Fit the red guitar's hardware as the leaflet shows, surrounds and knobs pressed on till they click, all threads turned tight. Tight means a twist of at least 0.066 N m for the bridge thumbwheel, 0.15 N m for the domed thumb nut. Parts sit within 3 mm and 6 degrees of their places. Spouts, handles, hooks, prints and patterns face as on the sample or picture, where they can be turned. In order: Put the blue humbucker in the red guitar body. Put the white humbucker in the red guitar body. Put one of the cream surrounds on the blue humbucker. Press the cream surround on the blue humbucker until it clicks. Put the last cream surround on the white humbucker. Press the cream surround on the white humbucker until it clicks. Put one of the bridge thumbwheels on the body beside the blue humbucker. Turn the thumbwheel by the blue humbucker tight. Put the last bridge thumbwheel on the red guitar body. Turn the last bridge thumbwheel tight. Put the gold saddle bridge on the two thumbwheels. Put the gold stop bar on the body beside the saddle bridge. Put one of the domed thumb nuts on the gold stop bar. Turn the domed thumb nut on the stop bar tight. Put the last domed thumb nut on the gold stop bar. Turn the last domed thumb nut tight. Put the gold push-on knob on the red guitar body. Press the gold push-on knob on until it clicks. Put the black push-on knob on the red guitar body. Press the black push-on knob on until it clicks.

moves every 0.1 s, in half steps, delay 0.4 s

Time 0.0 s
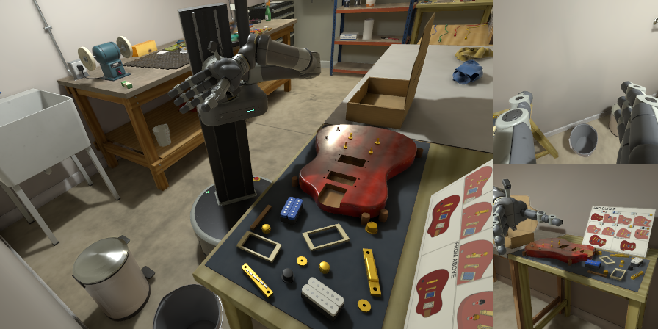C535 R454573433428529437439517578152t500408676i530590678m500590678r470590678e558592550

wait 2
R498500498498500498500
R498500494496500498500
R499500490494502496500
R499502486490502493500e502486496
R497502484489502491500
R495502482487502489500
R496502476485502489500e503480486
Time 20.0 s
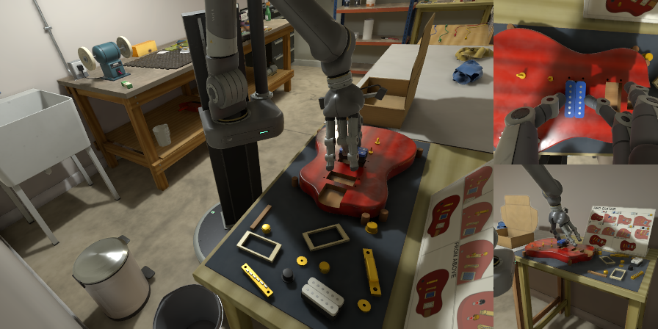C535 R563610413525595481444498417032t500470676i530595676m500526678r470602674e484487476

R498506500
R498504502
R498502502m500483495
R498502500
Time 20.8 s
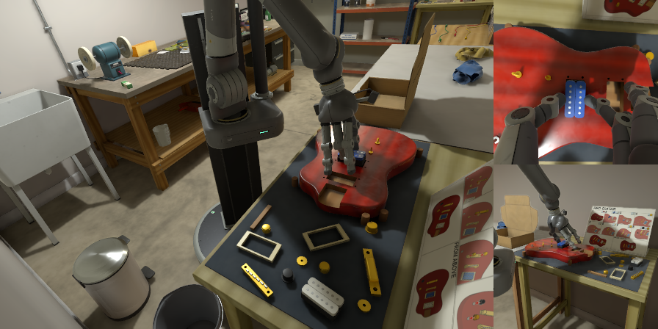C535 R562613413528594479443498418032t500470675i530595676m500526678r470602674e483487477

R502508498506500508500
R502506498504500506500
R502504498
hold
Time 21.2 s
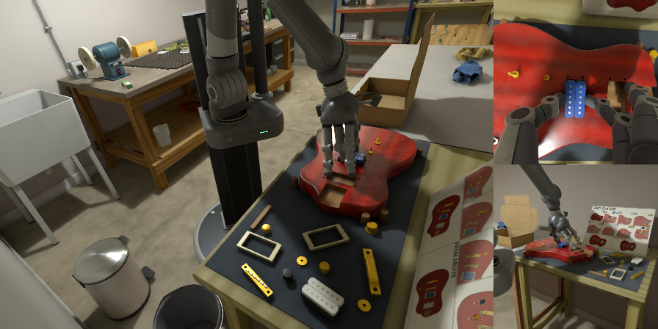C535 R562615412522596482443498418032t500470675i530595676m500526678r470602674e486487473

hold
R500500500t500508498m500487497r500504497
Rt500502499m500496499r500502499
Rt500499500m500501500r500501500
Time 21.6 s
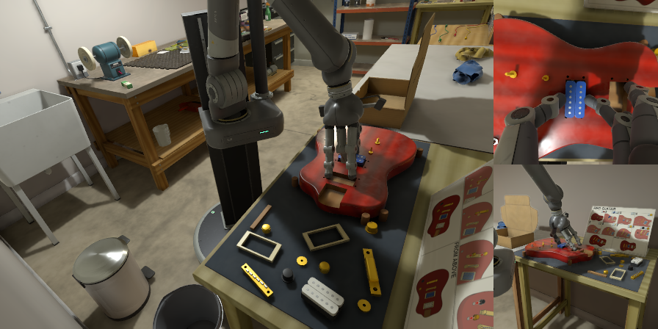C535 R563616412521597484443498418032t500470675i530595676m500526678r470602674e487488471

Rt500497500m500502499
Rt500496500m500502499
Rt500495500i500502499m500504499r500502499
Rt500494500i500515492m500505500r500512492
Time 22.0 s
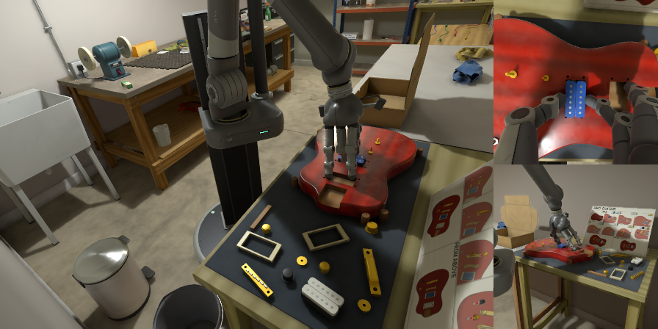C535 R563616412521596484443498418034t500470675i530595676m500528679r470601674e487488471

Rt500494501i500519489
R498496498t500493501i500519488m500503500r500515489
R495476488t500494501i500515489r500510492
R489460473t500499500i500511492
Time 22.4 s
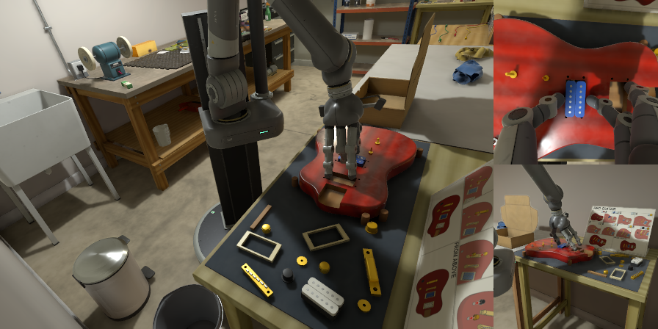C535 R563616412521596483443498418044t500465675i530604672m500532678r470608671e487488471

R476466449498502502500t500502500i500507494m500501500r500505496
R464480424496506504500t500503500
R460490414496506502500r500506495
R460496414496506502500i500501499r500505496
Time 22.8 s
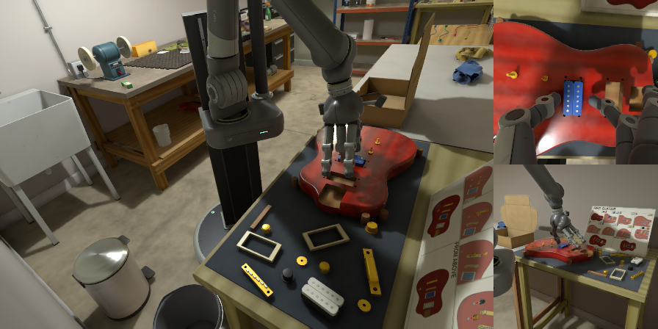C535 R562611409521596483443498418051t500460676i530621660m500534678r470615665e486487473

R460500414496506504500r500505496
R460500412496506504500
R460500414494504502500
R460498414494504502500r500502498
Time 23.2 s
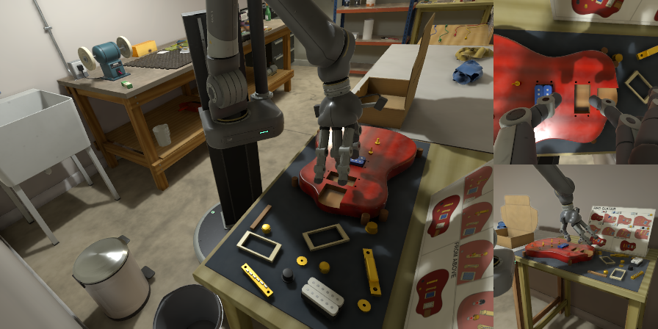C535 R553608392518596480440495420049t500462676i530624657m500535678r470620661e486488468

R460498414496506502500
R460500414496506502500r500503497
R460500414494506502500
R460500414494506502500
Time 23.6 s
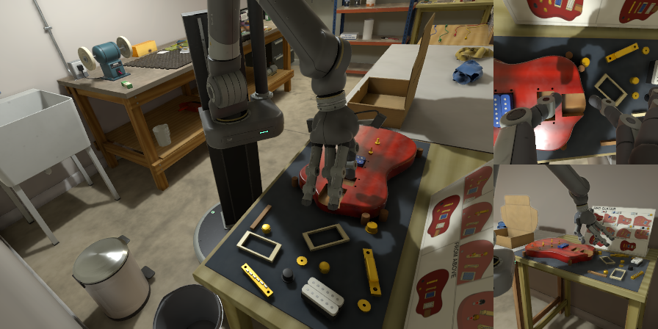C535 R544608372515596476437491423049t500462676i530624657m500535678r470622659e488490460

R460500414496506502500
R460500414496506502500
R460500414496506502500
R460500414494506502500
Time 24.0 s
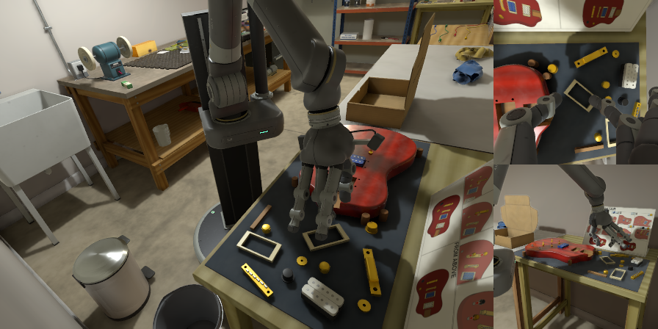C535 R534608350513595473434488426049t500462676i530624657m500535678r470622659e490494449

R460506414494504502500
R462514420496504502500
R473528443496504500500
R487538471496504500500
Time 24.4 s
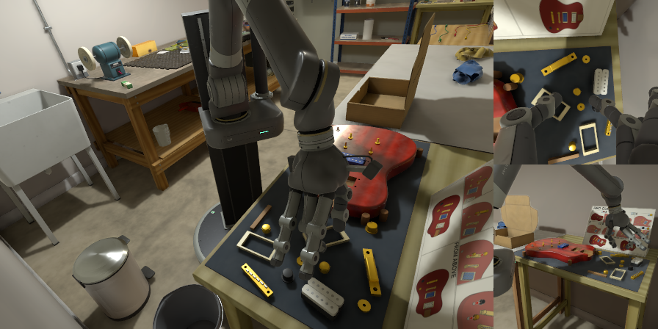C535 R525608331510595470431485429049t500462676i530624657m500535678r470622659e490499438

R496526492
hold
hold
R500500500
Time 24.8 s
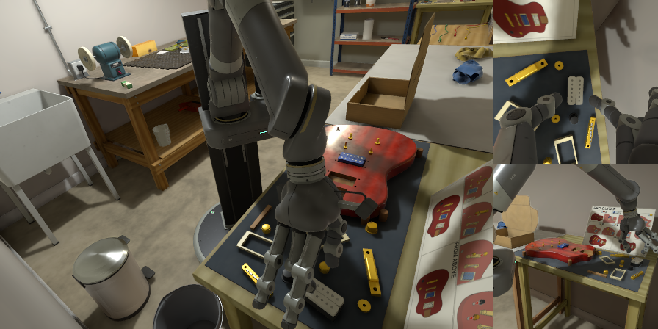C535 R520614320509594468429484431049t500462676i530624657m500535678r470622659e491505428

hold
R500500500
hold
hold
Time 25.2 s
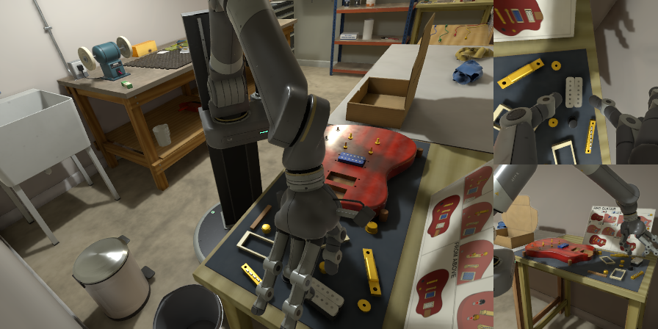C535 R520615320509594468429483432049t500462676i530624657m500535678r470622659e491506428

hold
R500512496506498496500
R500526492514498491500
R500532490517498489500
R502530492514498491500
R502522494510498492500
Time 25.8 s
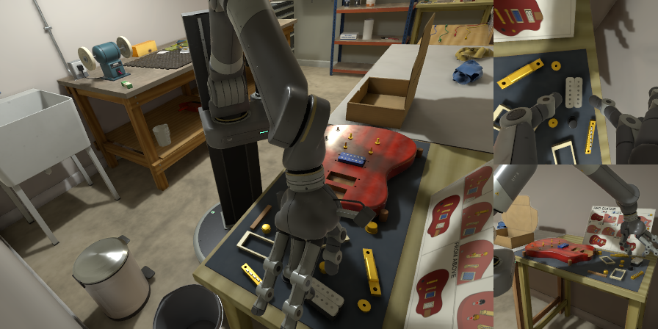C535 R520615320509594468429484431049t500462676i530624657m500535678r470622659e490507426

R500514496
R498506498
hold
hold
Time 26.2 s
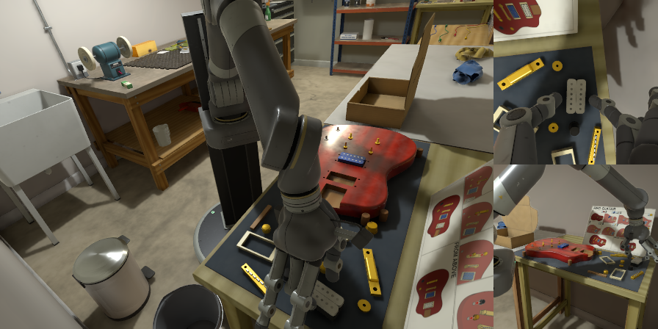C535 R521622318517597480430498429049t500462676i530624657m500535678r470622659e487513418

hold
Rt500504500m500496500r500503498
Rt500505500m500495500
Rt500505500m500495500
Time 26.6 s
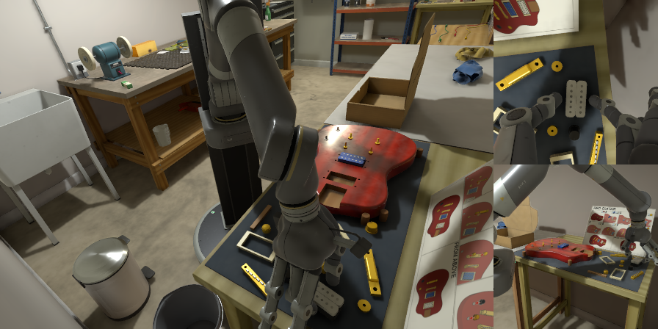C535 R521623318517597480430498429049t500462676i530624657m500535678r470622659e487513418

Rt500505500m500495500
Rt500505500m500495500
Rt500505500m500499500
R500500500t500502500m500501500
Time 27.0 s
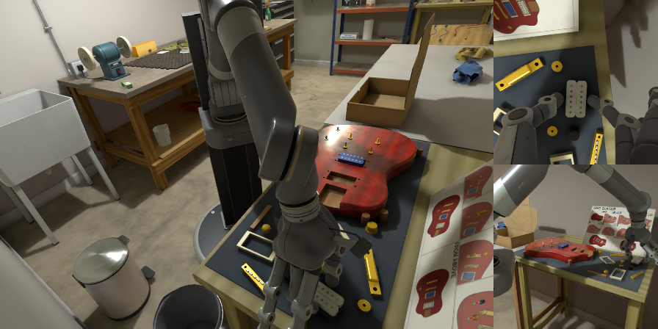C535 R521623318517597480430498429040t500467676i530624657m500531678r470624657e487513418

Rt500504499i500499501m500493498r500498502
Rt500508498i500494505m500485496r500493506
Rt500511496i500493506m500480494r500493506
R500500500i500492506m500482494r500492506
Rt500512496i500492506m500482494r500492506
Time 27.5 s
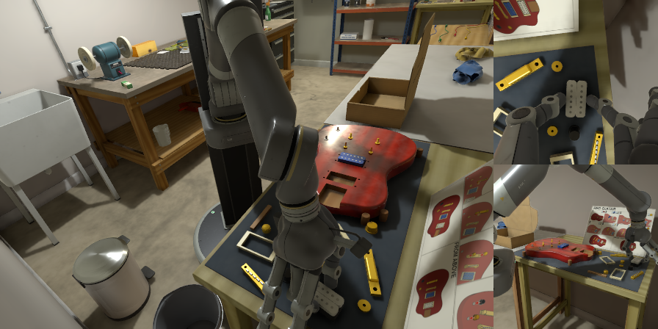C535 R520623318517597480430498429034t500471676i530624658m500528678r470624658e487513418

Ri500492506r500492506
Ri500492505r500492505
Ri500492505r500492505
R500494500i500492505r500492505
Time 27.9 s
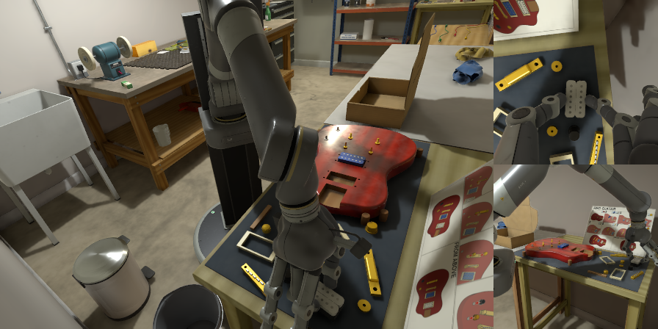C535 R521623318517597480430498429032t500471676i530615664m500527678r470615665e487513418

R500470502i500492505r500492505
R504442508498500502500i500492504r500493504
R514434537496498504500
R525446565492496506500i500495502
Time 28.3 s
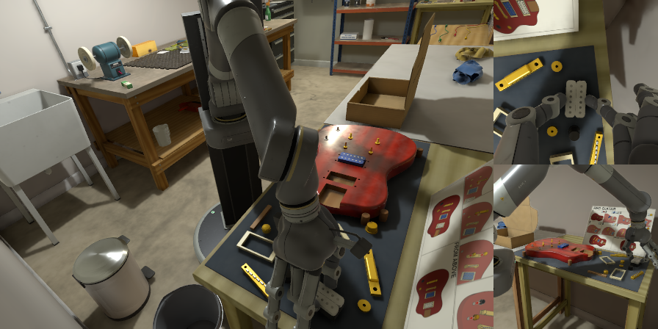C535 R521622318517597480430498429032t500471676i530604672m500527678r470604672e487513418

R532466584492494506500
R536482592494494506500
R536494592496496506500i500498501r500498500
R536498592498496504500
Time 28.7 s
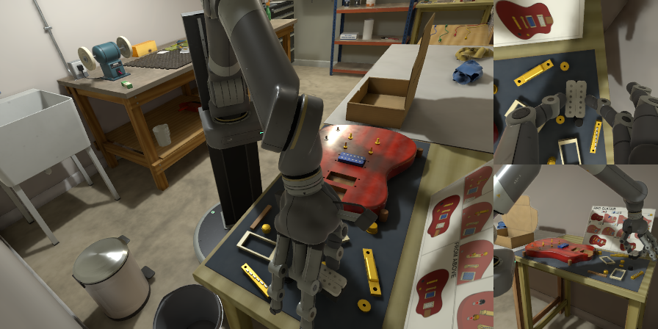C535 R524610328515596476431493428032t500471676i530597675m500527678r470598675e488505429

R536500592500494502500r500498501
R536500592502494502500
R536498592502494500500
R536498592504492498500
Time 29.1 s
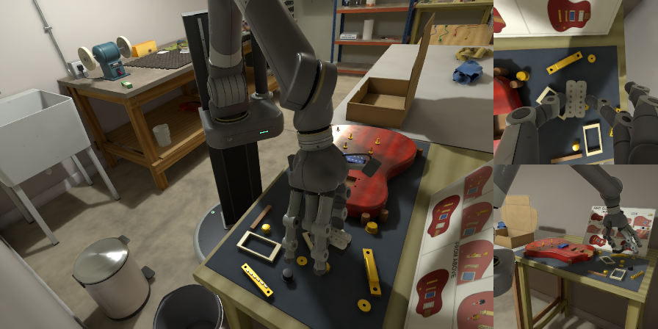C535 R532609348513595473434488426032t500471676i530595676m500527678r470596675e489496445

R536498590506492498500
R536500590508492498500
R536500590508492496500
R534500590510494494500
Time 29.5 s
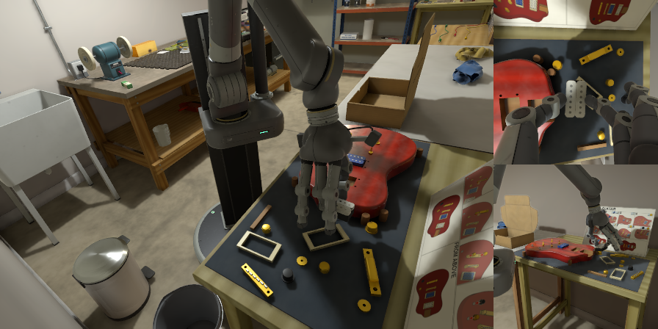C535 R539608366514596474438488423032t500471676i530594676m500527678r470596676e488491457

R527504573510494494500
R522508553506494494500
R511508529504498496500
hold
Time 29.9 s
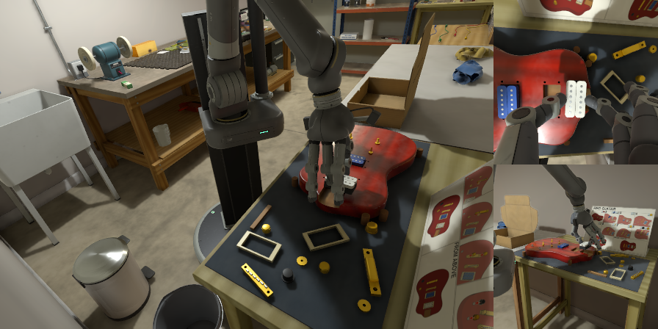C535 R547609387518596480442494419032t500471676i530594676m500527678r470595676e486488467

hold
R500498498
hold
hold
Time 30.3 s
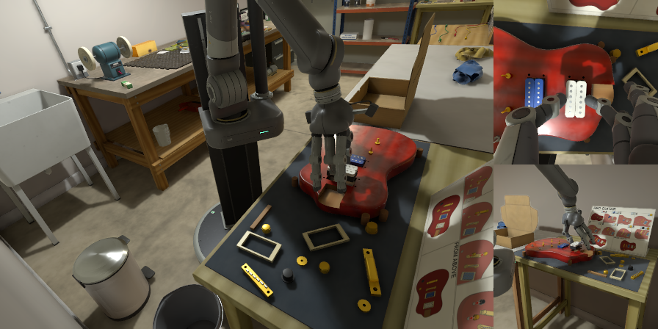C535 R550610394521596484443498418032t500471676i530594676m500527678r470595676e485488469

R500500500
hold
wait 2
R496502502494500494500
R494508504491500488500
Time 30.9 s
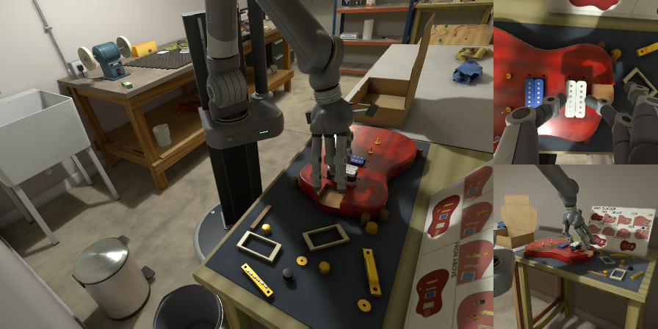C535 R550610394521596484443499418032t500471676i530594676m500527678r470595676e485488469

R492508504492500490500
R496508500496500496500
R500506500
R498504502
R496502502
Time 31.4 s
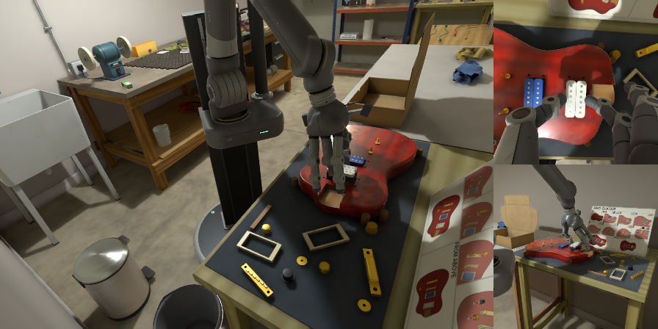C535 R549611395527594480443498418032t500471676i530594676m500527678r470595676e483487471

R498502502
R500504500
R500508500502500502500
R502508498504500506500
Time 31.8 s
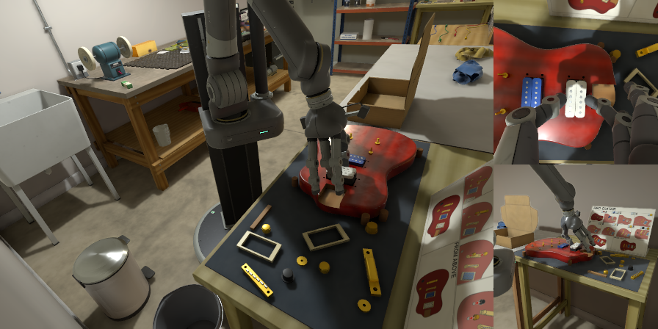C535 R549613395527594479443498418032t500471676i530594676m500527678r470595676e483487471

R504508498506500508500
R504508498506500508500
R502506498504500506500
R500504498502500504500
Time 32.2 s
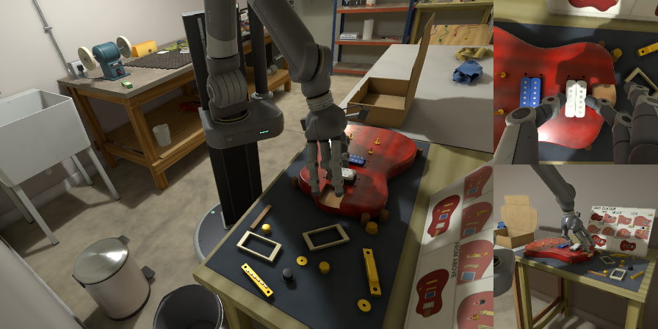C535 R550614394524595481443498418032t500471676i530594676m500527678r470595676e484488469

hold
hold
Rt500508498m500488497r500499500
R500500500t500502500m500497500r500499500
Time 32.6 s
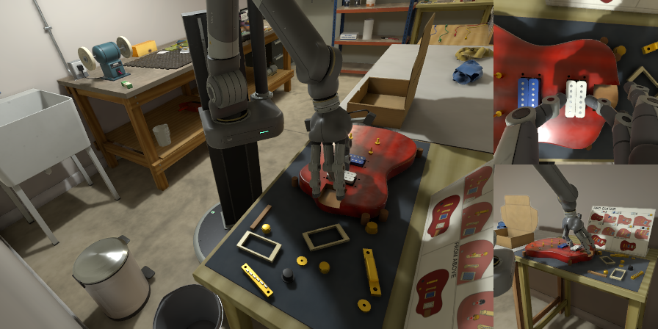C535 R550616394521596483443498418032t500471676i530594676m500527678r470595676e487488466

Rt500499500m500501500r500501500
Rt500497500m500502499r500501500
Rt500496500m500502499
Rt500494500i500504498m500504500r500503498
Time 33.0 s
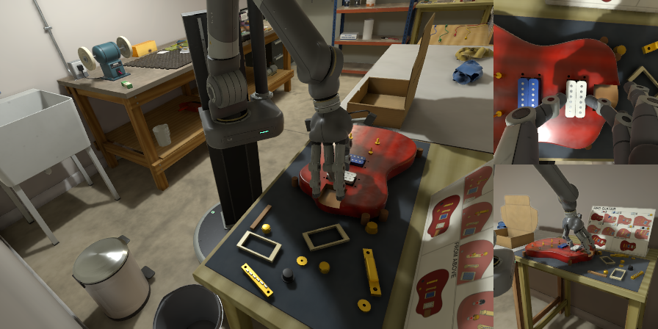C535 R550615394520597484443498418034t500471676i530594676m500528679r470594676e487488466

Rt500494500i500516492r500515491
Rt500494500i500520489r500520488
R498496498t500493500i500518488m500504500r500519488
R494478490502502500500t500484500i500513490m500512500r500514490
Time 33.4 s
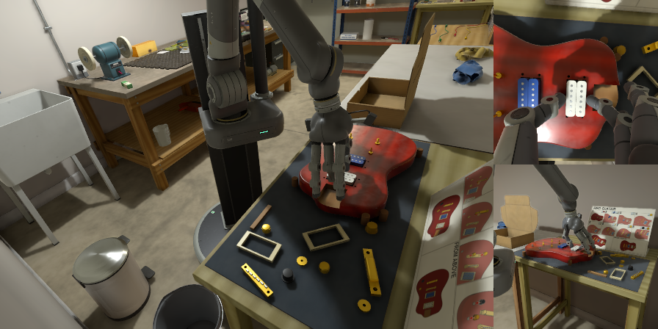C535 R550615394520597483443498418041t500467675i530597675m500532678r470598675e487488466

R489460477502506500500t500480500i500510492m500519500r500509493
R478464457502518502500t500477500i500507494m500524500r500505495
R471480443504528506500t500483500m500519500r500503497
R469492434504532504500i500502498r500502498
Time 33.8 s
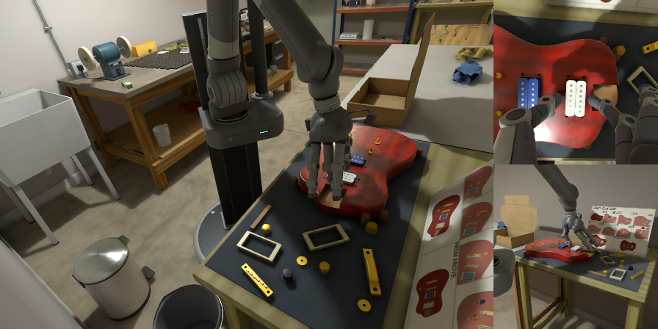C535 R549612392520597484442498418060t500456676i530619662m500540678r470620661e486488467

R467496432502534502500r500505496
R465498434500534500500
R467500432500534500500r500502498
R467502432498534498500
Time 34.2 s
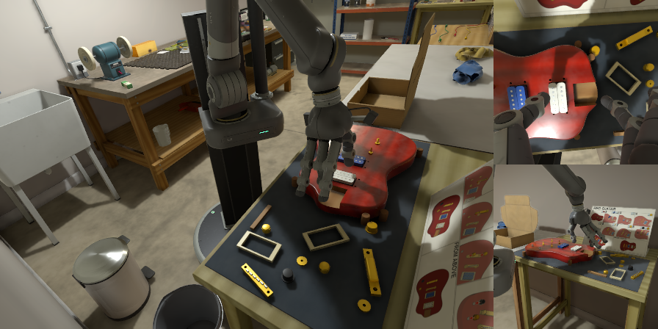C535 R543608380514597483426499432101t500437676i530624657m500561678r470621660e487489464

R465506434496534494500
R467516440494534492500
R472530449494530492500
R485542469494524492500
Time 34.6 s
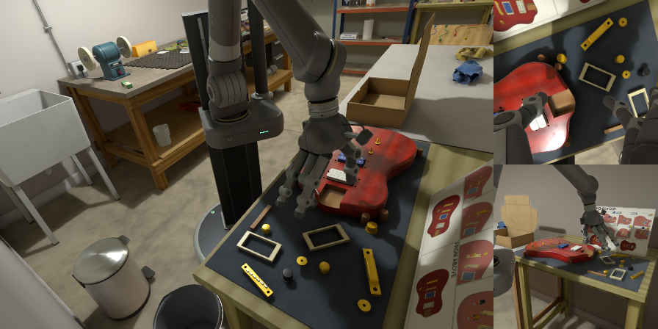C535 R535608364510597479411500454102t500436676i530624657m500562678r470624657e489491456

R494546490494518494500
R500530502496510498500
hold
hold
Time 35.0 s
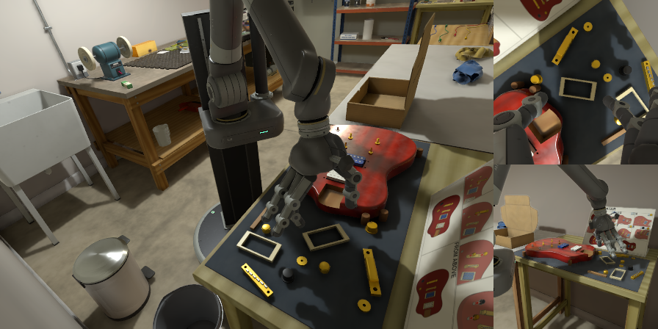C535 R530614355511596475404504473102t500436676i530624657m500562678r470624657e491494449

hold
R500500500
hold
hold
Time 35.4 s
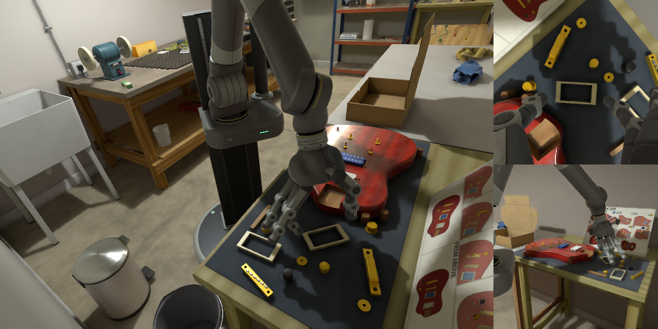C535 R530618355511596473403505477103t500436676i530624657m500562678r470624657e492494449

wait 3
R502512494514500505500
R504526490528500509500e519532439
R507534488533500514500e523542427
R504528490531500513500e527546431
R502520492522500509500
R500516494512500505500
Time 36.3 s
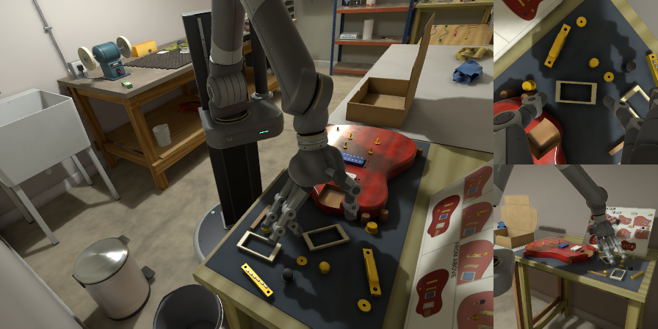C535 R531621355508598483403504477103t500436676i530624657m500562678r470624657e494498442

R500508498
hold
hold
hold
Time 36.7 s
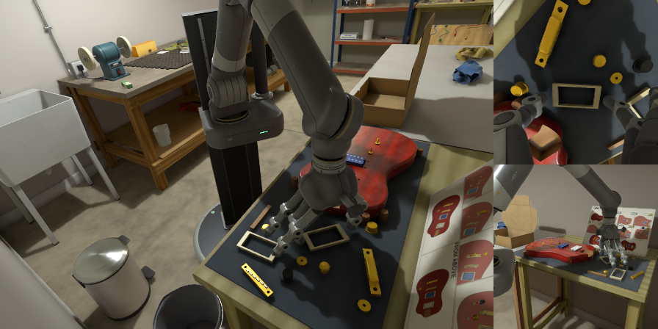C535 R531626353500600500402500478103t500436676i530624657m500562678r470624657e499505431

Rt500505500m500496500
hold
Rm500496500
Rt500503500m500495500
hold
Rt500502500m500495500
Rt500502500m500495500
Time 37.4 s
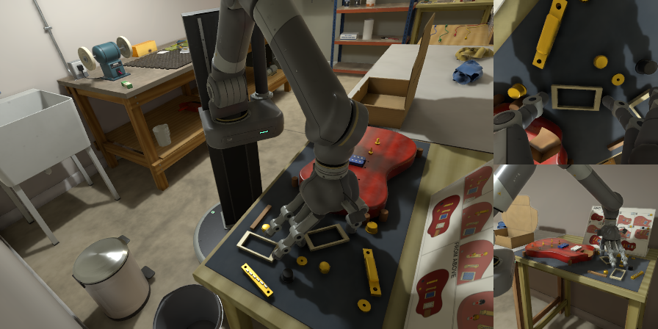C535 R531626353500600500402500478095t500440676i530624657m500559678r470624657e499506431

Rt500503500m500495500
Rt500501500i500500501m500497500
Rt500504500i500496503m500493499r500495504
Rt500507500i500493506m500488499r500493506
Ri500492506r500492506
Rt500510500i500492506m500487499r500492506
Ri500492506r500492506
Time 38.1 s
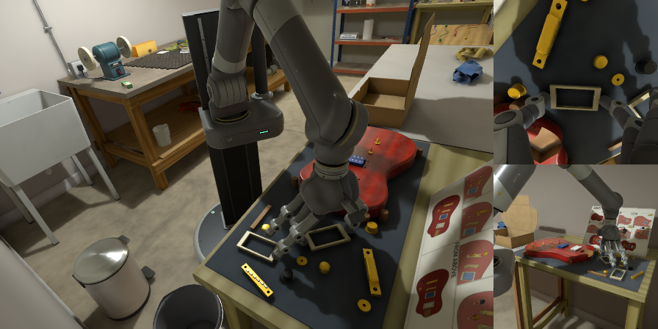C535 R531626353500600500402500478089t500441676i530623658m500554678r470623658e499506431

Rt500510500i500492505r500492505
Ri500492505r500492505
Ri500492505r500492505
R500496500i500492505r500492505
